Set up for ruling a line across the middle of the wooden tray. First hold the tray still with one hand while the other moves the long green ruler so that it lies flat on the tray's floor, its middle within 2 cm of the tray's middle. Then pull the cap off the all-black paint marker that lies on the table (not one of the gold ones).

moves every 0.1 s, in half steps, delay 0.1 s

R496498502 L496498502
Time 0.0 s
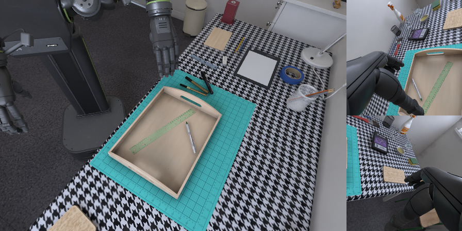C556 R418597315500600500526500404081t513490603i518589604m503590605r489590602l476588586e336540328 L498588356500600500473500596081t513510603i518411604m503411605r489410602l476412586e496557452

R499500503502500499500
R505504511508502494500
R516512528520506487500e507504497
R531520550537512480500e512506497
R545526572554518470500e515508495
R561522594573528462500e516516493
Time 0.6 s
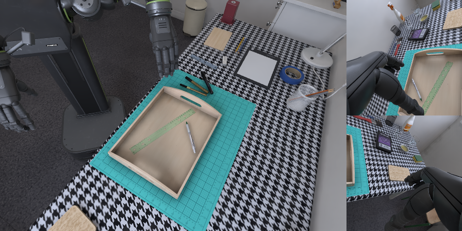C556 R421599320508599514523511403081t513490603i518589604m503590605r489590602l476588586e338541328 L497588356500600500473500596081t513510603i518411604m503411605r489410602l476412586e496557452

R575512611591538454500e519520489 L498498501
R589492625609552450500e523524488
R601466626627566451500e525528487
R610438618644578455500e529532485
R617410593659592459500e529536485
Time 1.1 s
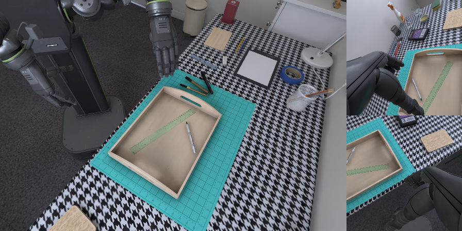C556 R441598346551558563506571430081t513490603i518589604m503590605r489590602l476588586e343545326 L498588356500600500473500596081t513510603i518411604m503411605r489410602l476412586e496557452

R620390555673604466500e530538485
R618386510684612476500e533542486
R609394459693616488500e533544486
R592420416700620498500
R572456381705620504500
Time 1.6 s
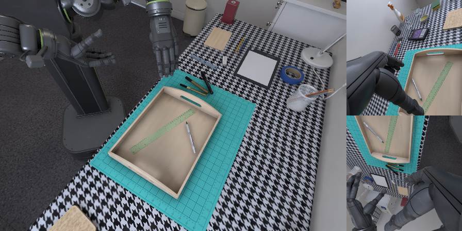C556 R468574351596477518512588546081t513490603i518589604m503590605r489590602l476588586e350552324 L498588356500600500473500596081t513510603i518411604m503411605r489410602l476412586e496557452

R548500365705620511500
R522540366702620512500e530542493
R497578383693618516500e529536496
R475606413681614519500e527536497
R460620443665608522500e526530500
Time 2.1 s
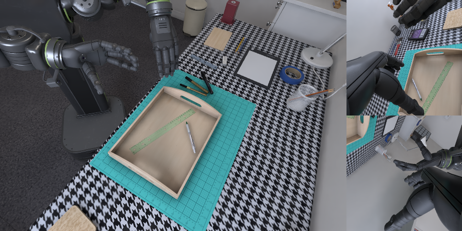C556 R476577323572524435568492573081t513490603i518589604m503590605r489590602l476588586e355558323 L498589356500600500473500596081t513510603i518411604m503411605r489410602l476412586e496557452

R448620477646602526500e525524502
R444612501627594530500e523522503
R442596521607582530500e521516504
R446578530587570530500
R453558533566556526500
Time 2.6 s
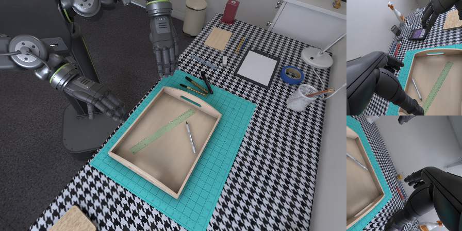C556 R465604318519593468595474482081t513490603i518589604m503590605r489590602l476588586e360564322 L498588356500600500473500596081t513510603i518411604m503411605r489410602l476412586e496557452

R463540529549542522500
R475524522531528515500
R486512513
hold
hold
